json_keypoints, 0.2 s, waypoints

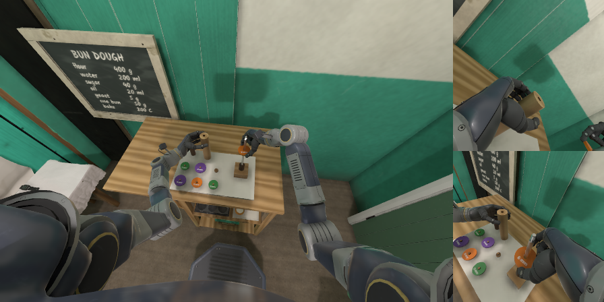R 531 -9 217, -17 38 -91, 91 41 0, 29, tips 15 16 124, 16 75 125, 6 45 63, -10 43 56, -22 42 50. L 601 188 165, 27 -96 0, -96 -27 0, 52, tips 15 -13 124, 21 -80 126, 4 -81 125, -12 -81 122, -27 -83 110. Base. Head 8 54. Camera 107 11 781, 58 8 -81, 14 -99 0
{"right": {"points": [551.4, -55.1, 325.4, 508.0, -19.1, 216.7, 553.1, 1.0, 216.5], "thumb": [15.3, 15.7, 124.2], "index": [15.7, 75.3, 125.4], "middle": [6.0, 44.8, 62.5], "ring": [-10.3, 43.2, 55.7], "little": [-22.0, 42.2, 50.4]}, "left": {"points": [568.7, 303.4, 164.3, 566.0, 178.1, 164.9, 635.8, 197.6, 165.0], "thumb": [14.6, -12.8, 124.2], "index": [20.9, -80.1, 125.7], "middle": [4.1, -80.6, 125.2], "ring": [-12.4, -81.3, 121.7], "little": [-27.4, -83.0, 109.5]}, "base": [0.0, 0.0, 0.000], "head": [0.141, 0.942]}

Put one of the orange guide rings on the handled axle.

{"right": {"points": [551.1, -55.2, 276.9, 515.1, -15.9, 168.1, 546.1, -2.1, 168.1], "thumb": [16.3, 30.1, 122.0], "index": [17.0, 60.9, 123.0], "middle": [6.0, 44.8, 62.4], "ring": [-10.6, 42.7, 55.5], "little": [-21.5, 41.7, 50.8]}, "left": {"points": [575.4, 278.6, 164.7, 576.8, 154.3, 165.2, 639.1, 171.9, 165.3], "thumb": [14.6, -17.1, 124.2], "index": [20.9, -75.3, 125.7], "middle": [4.1, -75.6, 125.2], "ring": [-12.4, -76.4, 121.7], "little": [-27.4, -79.1, 109.5]}, "base": [0.1, -0.1, 0.000]}
